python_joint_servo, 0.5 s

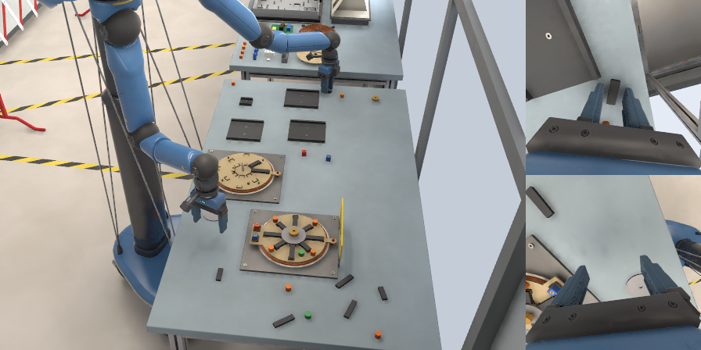R joints 23 -1 108 0 -107 -107, 397 -350 930, 0 0 -100, -100 10 0, 84. L joints 47 35 47 0 -82 -59, 455 612 877, 0 0 -100, 21 98 0, 33. Torso joints 795. Base. Camera 1037 -1415 2174, -30 70 -65, 92 40 0
right.servo_j([0.401, -0.020, 1.889, 0.002, -1.868, -1.874])
right.gripper.move(0.084)
left.servo_j([0.812, 0.608, 0.819, -0.002, -1.427, -1.024])
left.gripper.move(0.033)
torso.move(0.795)
base.move(0.000, 0.000, 0.000)

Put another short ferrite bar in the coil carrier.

left.servo_j([0.812, 0.609, 0.817, -0.002, -1.427, -1.024])
left.gripper.move(0.000)
